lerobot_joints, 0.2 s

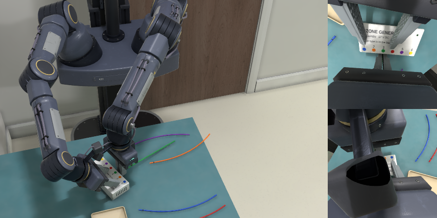R joints 11 83 36 22 -17 95 -111, 635 -111 50, -28 61 -74, 91 42 0, 49. L joints -22 78 8 45 -28 68 -24, 599 -71 25, 0 0 -100, -88 -48 0, 3. Torso joints 502. Camera 1517 -167 1193, -69 17 -70, 22 98 2
{"right_j1.pos": 11.3, "right_j2.pos": 82.9, "right_j3.pos": 35.9, "right_j4.pos": 22.3, "right_j5.pos": -16.9, "right_j6.pos": 95.2, "right_j7.pos": -110.8, "right_grip.pos": 45, "left_j1.pos": -22.3, "left_j2.pos": 77.8, "left_j3.pos": 8.2, "left_j4.pos": 45.1, "left_j5.pos": -28.3, "left_j6.pos": 68.5, "left_j7.pos": -23.6, "left_grip.pos": 3, "t1.pos": 502.0}

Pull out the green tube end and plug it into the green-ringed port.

{"right_j1.pos": 11.4, "right_j2.pos": 83.2, "right_j3.pos": 35.7, "right_j4.pos": 22.8, "right_j5.pos": -17.3, "right_j6.pos": 94.4, "right_j7.pos": -110.9, "right_grip.pos": 45, "left_j1.pos": -22.3, "left_j2.pos": 77.8, "left_j3.pos": 8.2, "left_j4.pos": 44.9, "left_j5.pos": -28.3, "left_j6.pos": 68.7, "left_j7.pos": -23.7, "left_grip.pos": 13, "t1.pos": 501.6}
